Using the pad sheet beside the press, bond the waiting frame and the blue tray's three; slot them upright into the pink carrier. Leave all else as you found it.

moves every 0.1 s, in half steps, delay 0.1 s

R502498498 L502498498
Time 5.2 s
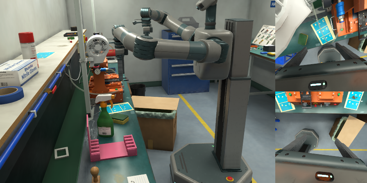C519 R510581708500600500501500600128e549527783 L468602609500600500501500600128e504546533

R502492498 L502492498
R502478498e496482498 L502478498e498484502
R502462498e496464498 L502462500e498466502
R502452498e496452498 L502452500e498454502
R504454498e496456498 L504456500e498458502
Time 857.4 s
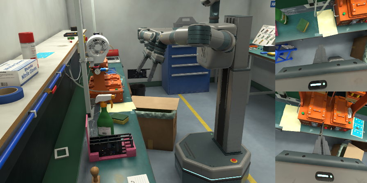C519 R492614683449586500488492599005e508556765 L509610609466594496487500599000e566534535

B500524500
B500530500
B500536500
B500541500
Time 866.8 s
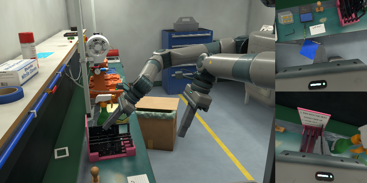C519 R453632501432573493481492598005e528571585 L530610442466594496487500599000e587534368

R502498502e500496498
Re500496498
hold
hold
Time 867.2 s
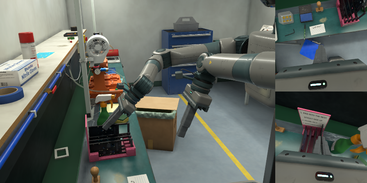C519 R453632501431572493481491598005e528571585 L530610442466594496487500599000e587534368

R502504502
R500510502
R500516502
R500518500
R502520500
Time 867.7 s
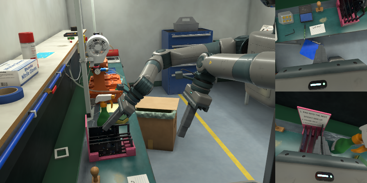C519 R453633501431572493481491598005e528571585 L530610442466594496487500599000e587534368

R502522500
R502526502500500498500
R502528502
R502528502500500496500
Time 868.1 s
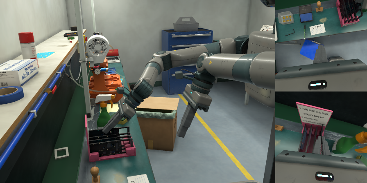C519 R453637501432573493481491598005e529574584 L530610442466594496487500599000e587534368

R502526502
R502518502
hold
hold
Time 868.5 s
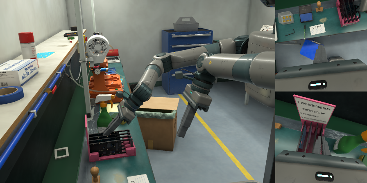C519 R453641501433574493481492598005e529576584 L530610442466594496487500599000e587534368

hold
R502502502500500498510
R502502502500500498509
hold
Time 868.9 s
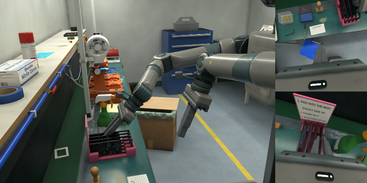C519 R453642501433574493481492598015e529577584 L530610442466594496487500599000e587534368

hold
hold
hold
R500488502e498490496
R500472502e496480496
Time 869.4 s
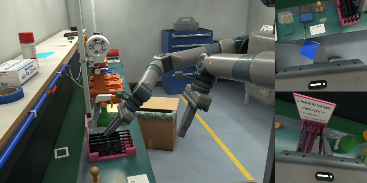C519 R453642501433574493481492598014e529577584 L530610442466594496487500599000e587534368

R504450504e494470500
R510434503e494462504
R530424506500500500511
R561420510
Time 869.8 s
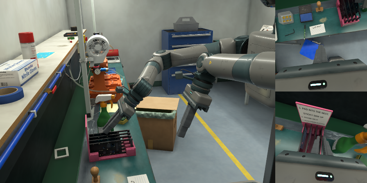C519 R454635501433574493481492598014e529572585 L530610442466594496487500599000e587534368

R589418514500500500511 L502498502500500500515
R607420517e503460538
R617420518500500500511e502456532 L502498502500500500521
R621422518e502452526
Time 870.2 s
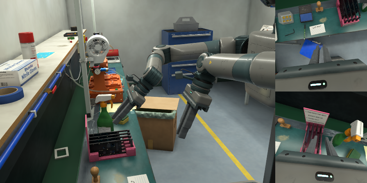C519 R467622503433574493481492598046e529566590 L530610442466594496487500599028e587534368

R621424518502502500509 L502500502500500500515
R617426518
R605434517502502500505 L502496502500500500515
R585448514
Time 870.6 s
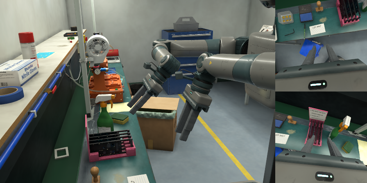C519 R486610505433574493481491598060e529558594 L530611442466594496487499599058e587535368

R559464512500500498500
R533480508 L500498502
hold
R506496502
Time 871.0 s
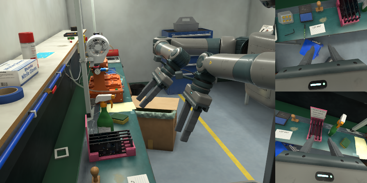C519 R495604506433574493481492598060e529555595 L530610442466594496487499599060e587535368

hold
hold
hold
hold
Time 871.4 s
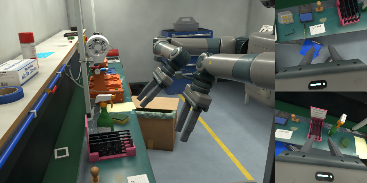C519 R495604506433574494481492598060e529555595 L530610442466594496487499599060e587535368

hold
hold
hold
hold
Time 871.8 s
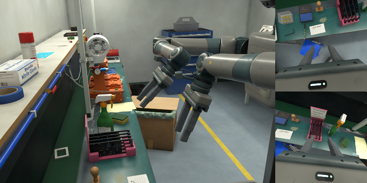C519 R495604506433574494481492598060e529555595 L530611442466594496487499599060e587535368

hold
hold
hold
hold
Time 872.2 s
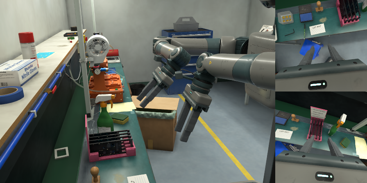C519 R495604506433574494481492598060e529555595 L530610442466594496487499599060e587535368

hold
hold
hold
hold
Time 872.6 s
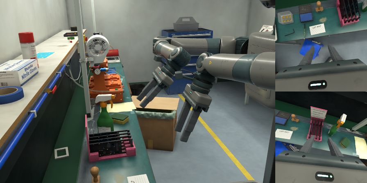C519 R495604506433574494481492598060e529555595 L530610442466594496487499599060e587535368

done
